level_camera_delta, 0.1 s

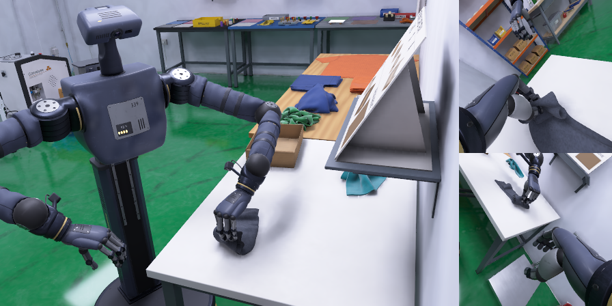R -362 668 832, 17 98 2, 98 -17 13, 52, tips 15 13 125, 21 80 125, 4 80 125, -13 81 122, -27 83 109. L -67 725 990, -12 99 -12, 71 17 68, 5, tips 14 -31 126, 21 -51 126, 3 -52 126, -13 -48 122, -28 -49 110. Base. Camera 1575, -3 42 91, 100 8 0

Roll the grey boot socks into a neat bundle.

R500500500500500500499t500500500i500500500m500500500r500500500l500500500 L505498505491495509495t502481494i499507497m501505497r500501499l500500500 B500500500
